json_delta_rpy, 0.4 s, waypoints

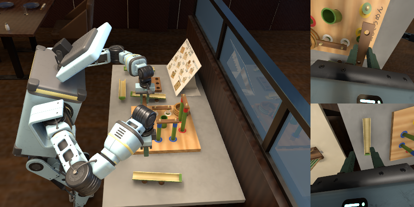R 415 -409 316, 7 5 -100, 13 99 5, 42. L 503 58 194, -1 0 -100, -99 13 1, 25. Base. Camera 245 -1124 1193, 21 74 -64, 97 -23 5

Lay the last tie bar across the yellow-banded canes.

{"right": {"position": {"x": 0.0, "y": -0.2, "z": -0.1}}, "left": {"position": {"x": 0.8, "y": -46.7, "z": -17.6}, "rotation": {"roll": -0.5, "pitch": -0.2, "yaw": 0.0}, "grip": 0.00}}
